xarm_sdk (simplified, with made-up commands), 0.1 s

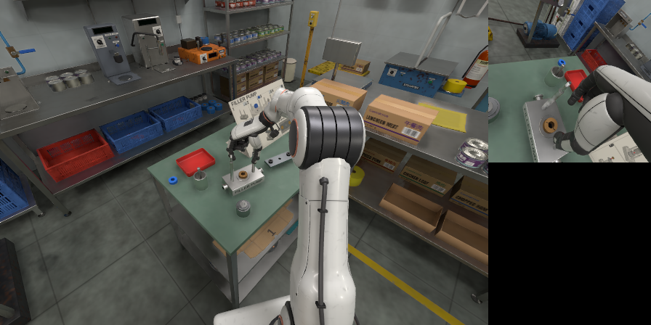R 688 -9 149, 0 2 -100, 42 91 1, 43, tips 21 22 176, 21 110 178, 9 62 105, -14 57 94, -30 56 85. Base. Head -13 42. Camera 24 138 743, 72 -16 -67, -22 -98 0
arm.set_servo_cartesian([687.9, -9.2, 149.0, 179.2, -0.7, 155.1])
arm.set_gripper_position(268)
arm.move_thumb(21.5, 21.5, 176.4)
arm.move_index(21.4, 109.9, 178.3)
arm.move_middle(8.9, 61.6, 105.2)
arm.move_ring(-14.0, 57.2, 93.8)
arm.move_little(-30.4, 55.5, 84.8)
base.move(0.0, 0.0, 0.0)
head.move(-12.7, 42.2)

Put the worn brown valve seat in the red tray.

arm.set_servo_cartesian([688.1, -9.9, 122.4, 179.0, -0.3, 155.0])
arm.set_gripper_position(223)
arm.move_thumb(21.5, 26.5, 176.4)
arm.move_index(21.4, 104.4, 178.3)
arm.move_middle(8.1, 61.6, 105.4)
arm.move_ring(-14.9, 57.3, 93.9)
arm.move_little(-29.5, 55.5, 84.8)
base.move(-0.1, 0.0, 0.0)
